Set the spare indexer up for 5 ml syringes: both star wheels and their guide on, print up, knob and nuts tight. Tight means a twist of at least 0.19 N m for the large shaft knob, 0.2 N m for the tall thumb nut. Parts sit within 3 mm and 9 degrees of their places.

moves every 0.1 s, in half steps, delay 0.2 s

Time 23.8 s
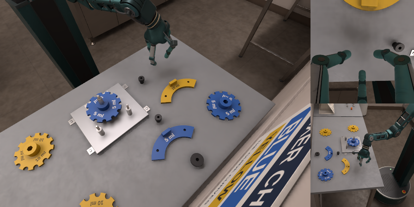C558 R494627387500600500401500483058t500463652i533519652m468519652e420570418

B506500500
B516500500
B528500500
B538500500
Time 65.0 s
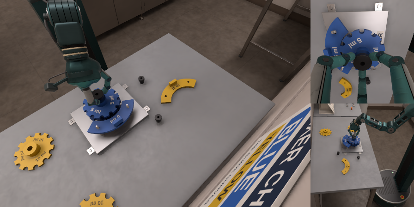C558 R444615330500600500483500599036t500473651i522513651m477513652e412571405

R500498500500616502500t500522488
R500498500500618502500
R502498498498616502500
R502498498498614502500t500517492i472484483m528484483
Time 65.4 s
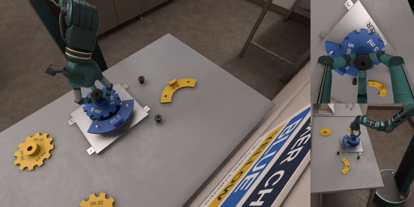C558 R444616330501600501558499581033t500476649i522513651m479512651e418567401

R502496498500600502500t500506498i489494496m510494496
R502496498500580502500t500499500i500500501m499500500
R502498498500548502500t500499500i501500500
Rt500499499i501500499m499501499
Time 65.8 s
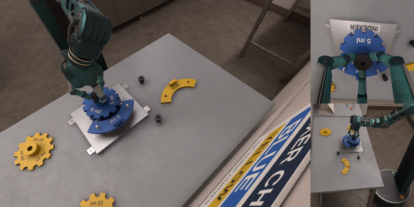C558 R443616330501600500596500527034t500475650i522513651m478512651e425556391

Rt500498500i500500499m498501500
R500498500502500500500t500495500i504502499m494503500
Rt500492502i505503500m493504501
Ri505503501
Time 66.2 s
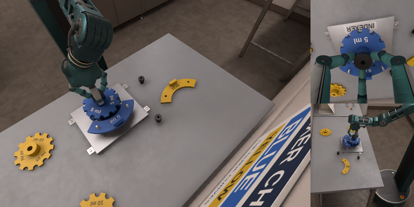C558 R444615329500600499600500506040t500472650i525515652m476514651e427552387

R500502502500496500500
R500502502500470500500t500499501m498501501
R500500502500440500500
R500500502500412500500
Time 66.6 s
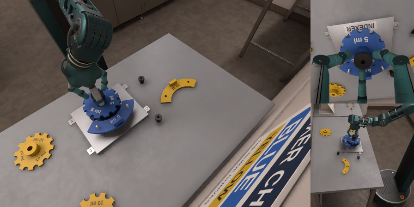C558 R444615329500600500600500509053t500465652i531518652m470517652e427552387

R500500502500394500500
R498500500500386500500t500499500
R498500500500384498500t500502500i498499500m503498500
R498500500500384498500t500508500i493496500m508495500
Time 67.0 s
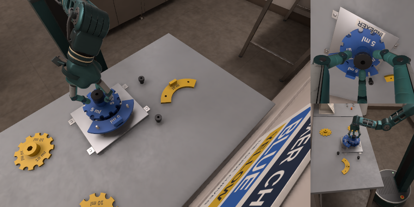C558 R444615330500600500574500568054t500465652i531518652m469518653e423561396

R498502500500388500500t500503499i496498499m504498498
R498500500498402500500t500513496i483490494m517490493
R500500498498426498500t500503500i497499500m504498500
R498500500500484498500i503502502m497502502
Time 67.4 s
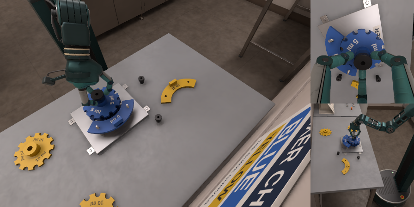C558 R444615330499600501502499600042t500470652i526515652m475514652e415569404

R498500500500542500500t500505499i490494496m510494496
R500502500502586500500t500518492i474485486m526485486
R502502498500606500500t500529484i464479475m536479474
R502500498500614502500t500524488i470483481m531482480
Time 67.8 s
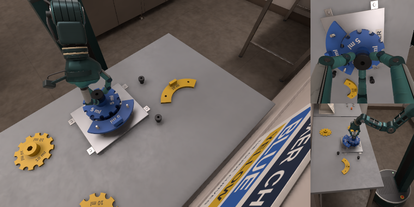C558 R443615330500600500501500600035t500474652i522513651m477513652e413571405

R502500498500616502500t500524487i468482479m533481478
R504500497500618502500i469482479m532481478
R504498497500616502500t500518491i476486486m525485485
R503498495500600502500t500506498i491495497m509495497
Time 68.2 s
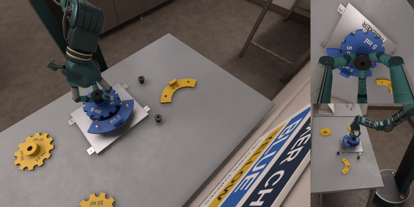C558 R443616330501600500573499568033t500476650i521512651m478513651e420565399

R501498496500574502500t500499500i500500501m500500501
R501498496500518500500t500499500i501500500m499501500
R501500496500460500500t500499500i501500500m498501500
R502502498500416500500t500499500i500500499
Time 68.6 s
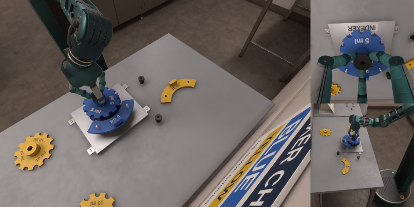C558 R443615330500600500599500513037t500473651i523513652m477513652e426554389

R500502500500394500500t500494500i504502499m495503500
R498500502500386500500t500493501i505503500m494503501
R498498500500384500500t500501502i502501501m502499501
R498500500500384500500t500503501i502501501m503498501
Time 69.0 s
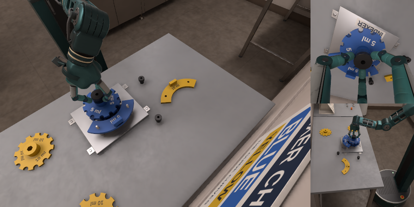C558 R444615329500600500574500568045t500469651i527516652m474515652e423561396

R498502500500388500500t500504500m504497500
R498502500498402498500i498499499m502499499
R498500500498426498500t500509497i488493496m511493495
R498500500500482498500t500520492i474485488m524486487
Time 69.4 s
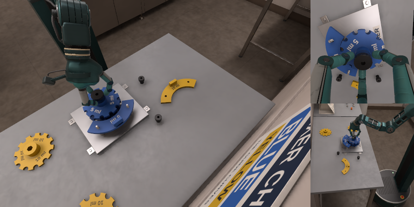C558 R444615329499600501502499600044t500471652i529517653m475514653e415569403

R498500500502542500500t500528485i465480478m535480476
R498500502502586500500t500528485i467481478m537479473
R498500502500606500500t500522489i473485484m531482480
R500498502500614500500t500519491i476486487m528484483
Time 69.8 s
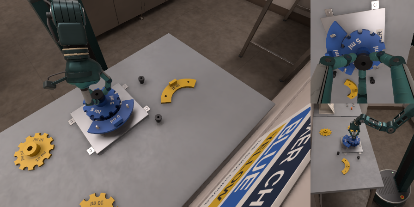C558 R444615329500600500502500600033t500477651i523513650m478513651e413571404

R500498502500618502500t500521489i473485484m530482480
R502498502500618502500t500523488i471483482m533481478
R504498499500614502500t500518492i477487488m526485485
R504498499500600500500t500506498i492495497m509495496
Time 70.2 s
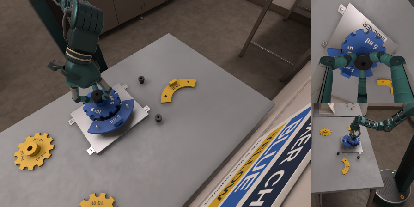C558 R443616329500600500574500568033t500477651i523513650m478513651e420565399

R504498499500574500500t500499500i500500501m499500500
R504498499502518500500t500499500i501500500m499501500
R504500497502460500500t500499500i501500500m498501500
R504500499502416500500t500499499i501501499m498501500
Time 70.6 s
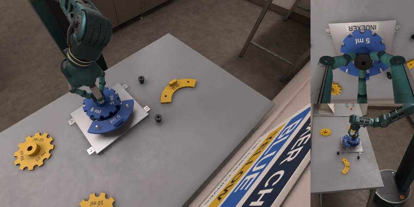C558 R443615330500600499599500513037t500475651i524514651m477513652e426554389

R502500502500394500500t500494500i504502500m494503500
R498500502500384500500t500491500i506504500m494504500
R496500503500384500500t500499502i503502502m502499501
R496500501500384500500t500502501i502501501m503498500
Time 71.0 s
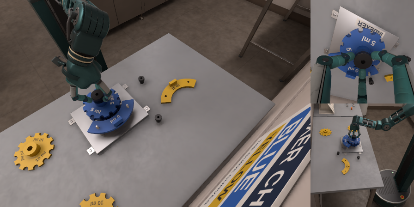C558 R444615329500600501574500568045t500470651i528516651m473515652e423561395

R498502500498388498500t500505501i501501501
R500502498498402498500t500505500m504498500
R500500500500426498500t500505500
R498500500500482500500t500501500i499499500m500500501
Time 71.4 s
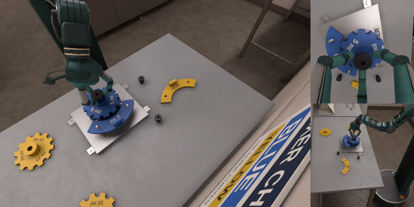C558 R444615329500600500502500600045t500471653i531518653m475514652e415570404

R498500500500542500500t500511495i483490494m515492493
R500500502500586500500t500523488i469482484m529483482
R500500500500606500500t500526486i469482481m532481478
R500498500500614500500t500521490i480488490m526485485
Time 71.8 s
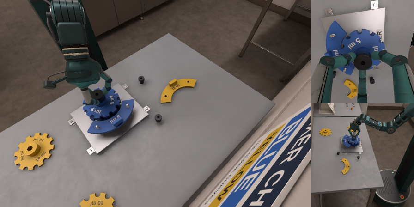C558 R444615330500600500494500600039t500475652i527516652m477513652e413571405

R502498500500616500500t500522489i478487488m528484483
R502498500500618502500t500524487i475485485m531482479
R502498500500614502500t500520490i479488489m525485485
R504496497500600502500t500507497i493496497m509495496
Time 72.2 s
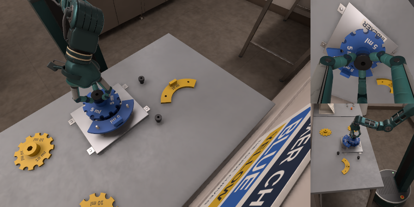C558 R443616330501600500574499568033t500476651i523513650m478513651e420565399

R504496497502580502500t500499500i501500500m499500500
R502496498502548500500t500499500m499501500
Rt500499500i501501500m498501500
Rt500499500i501501500m498501500
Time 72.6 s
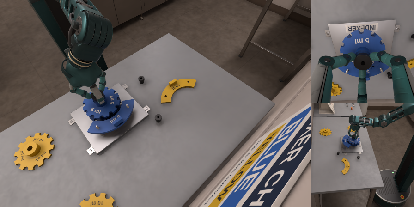C558 R443616330500600500599500514036t500475651i524514650m478513652e427553388

R502498500500500500500t500493500i504503500m494503500
Rt500491500i507504501m494504500
Ri507504502m495503501
R500500500500494500500t500497501i503502502
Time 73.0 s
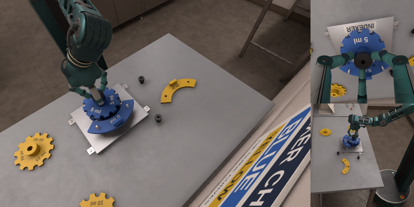C558 R443615329500600500600500506046t500469652i528516650m473515652e427552387

R500500500500470500500i500500501
R500502500502440500500i498499500
R500502502502412500500
R500500502500394500500
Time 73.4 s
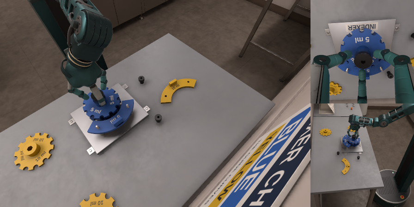C558 R444615329500600500598500520055t500464653i532519652m470518653e427553388

R500500502498386500500
R498500502498386498500t500503500i498499500m503498500
R498500500500386498500t500509500i493496500m508496500
R498500500500388500500t500505500i496498500m501499500
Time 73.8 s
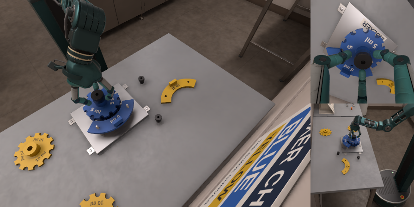C558 R444615329500600500558500582054t500465653i531518652m470518653e421564398

R498500498498400500500t500509497i489494497m511493496
R498500498498426498500t500502500i499499500m502499500
R500502500500484500500t500503501i497498501m503498501
R500500500500542500500t500509497i488493495m512493495
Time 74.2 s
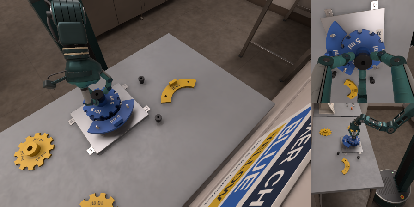C558 R444615329500600500487500599037t500474651i524514651m476514651e413570404

R500502500502584500500t500520490i474485485m527485484
R500502500500606500500i476486486m525486485
R502500500500616500500t500517492m524486486
R502498500500618502500t500518491i476486486m526485485
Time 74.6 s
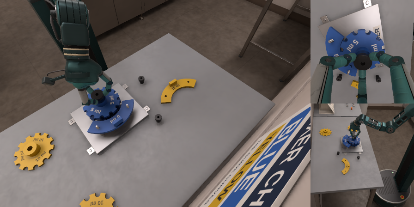C558 R443615330500600501511499599034t500476651i522513651m477513652e414570404

R504498499500618502500t500519491i474485485m527485484
R504498497500614502500t500514494i480489490m521488489
R504498497500600502500t500505498i493496497m507496497
R504498497500576502500t500499500i501500500m499500500
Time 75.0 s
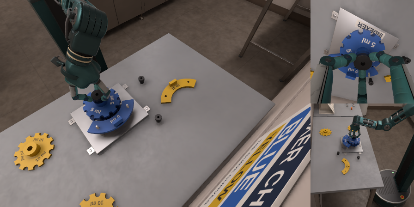C558 R443616330501600500580499560033t500477651i522513651m478513652e422562396

R503498495500518500500t500499500m499501500
R503498495500460500500t500499500i501501500m499501500
R504498497500416500500t500499500i501500500m498501500
R500500502500394500500t500495500i504502500m495503500
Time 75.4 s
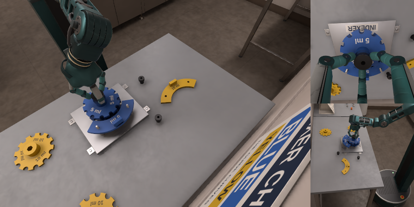C558 R443616330500600500598500520038t500474652i525514652m476514652e426554389

R498500502500386500500t500491500i506503500m494503500
R496500501500384500500t500501501i502501501m502499501
R498500500500384500500t500503501i501501501m503498501
R498502500498388500500i501500500
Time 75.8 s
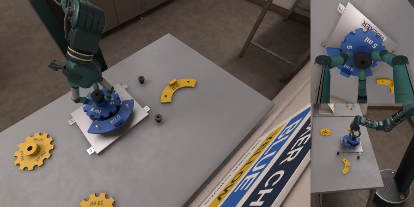C558 R444615329500600501558499581050t500467652i529517652m472516652e421564398

R500500500498402498500t500505500m505497500
R498500500500426498500t500512495i484491494m515491493
R498500500500484500500t500524488i468482484m529483482
R496500501500542500500t500529483i463478476m537479472
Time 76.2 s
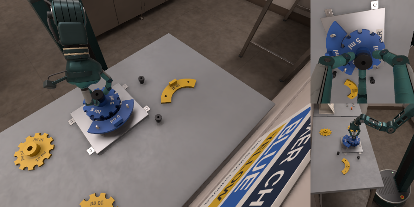C558 R444615329500600500487500599041t500474652i530517652m477513653e413570404

R498500500500584500500t500524487i471483483m533481477
R498498502500606500500t500518491i478488489m526484484
R500498502500614500500t500517493i479488490m525485486
R500498502500616502500t500519491i476487488m528483483
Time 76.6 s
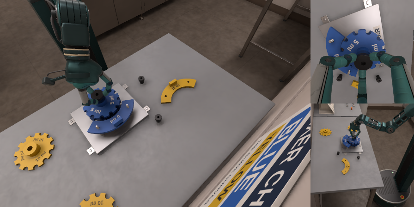C558 R444616329500600500520500598033t500477651i523513650m478513652e414570404

R502498502500616502500t500522489i473485485m531482480
R502498500500614502500t500518492i478488489m525485486
R504498499500600500500t500506497i492496497m509495496
R504498499500576500500t500499500i501500500m499500500
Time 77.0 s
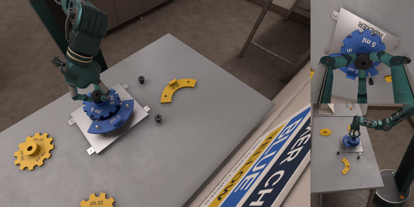C558 R443616330500600500586500551033t500477651i523513650m478513652e422562396

R504498497502518500500t500499500m499501500
R504498497502458500500t500499500i501501500m498501500
R504500499500414500500t500499500i501501500m498501500
R502502502500394500500t500494500i504502500m494503500
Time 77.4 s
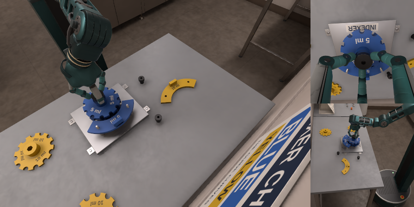C558 R443615329500600500598500519038t500474651i526515651m477513652e426554388

R498500502500386500500t500491500i507504500m494504500
R496500503500384500500t500501501i501500501m502499500
R498500502500384500500t500503501i493496501m503498500
R498502500500388500500
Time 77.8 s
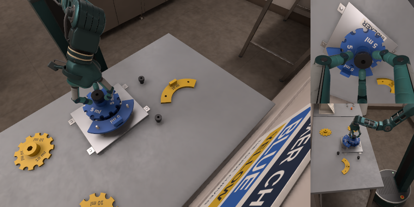C558 R444615329500600501566499575048t500469652i529517651m472516652e421564398

R498500498498400498500t500504500i497498500m504498500
R500500498498426498500t500504500i501500500
R500500500500484498500t500501500i499500500m500500501
R498502500500542500500t500510496i484491494m514492494
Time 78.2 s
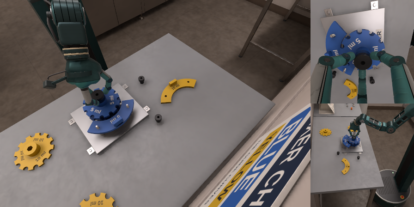C558 R444615329500600500487500599039t500473652i525514652m476514652e413570404

R498502502502584500500t500520490i472484485m526485485
R500500500500606500500t500522489i471483483m529483482
R502500500500616502500t500517492i478487488m524486487
R504498499500618502500i477487487m524486486
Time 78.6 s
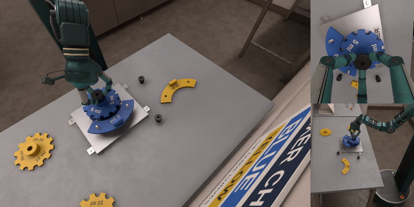C558 R443615330500600500510500599034t500476651i522513652m477513652e414570404

R504498499500616502500t500517492m525486486
R504498497500614502500t500513495i482490491m519489491
R504498497500600502500t500504499i494496498m507496498
R503498495500580502500t500499500i501500500m499500500
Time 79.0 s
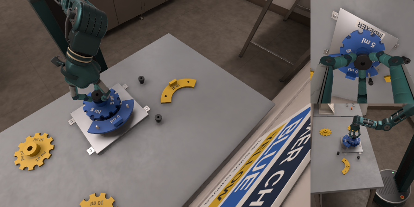C558 R443616330500600500586499551033t500477651i522513651m477513652e422562396

R503498495500548500500m499501500
Rt500499500i501500500m498501500
R502498498500504500500t500499500i501500500m498501500
R502498498t500494500i504502500m495503500
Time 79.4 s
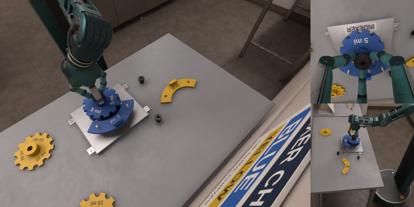C558 R443615330500600500600500506038t500474652i525514652m476514652e427552387

Rt500490500i506503500m494503500
Rt500492500i506504499
R500500500500494500500i503502500
R500500500500470500500
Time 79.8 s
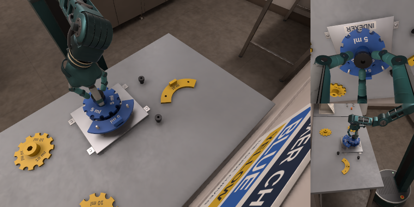C558 R444615329500600500600500506051t500466652i529517652m471517652e427551387

R500502502500440500500
R500502502500412500500
R500500502500394500500
R498500502500386500500
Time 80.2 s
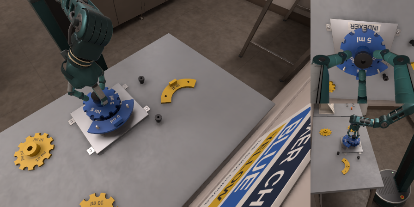C558 R444615329500600500594500534055t500464652i531518652m469518652e426555390

R498500502500386500500t500502500i498499500m502499500
R498500500500386500500t500507500i493496500m507496500
R498500500500388498500t500511500i490494500m509495500
R498500500500400498500t500507498i490494497m509495497
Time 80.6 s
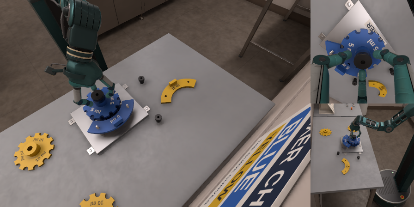C558 R444615330500600501540500592053t500465652i530518652m470517652e419566401

R498500498498426498500t500500501i499500500m501500500
R500500498498484500500t500499501i499499500m501500500
R500500498500542500500t500512496i484491493m516491493
R500502500502584500500t500525488i470482482m531482482
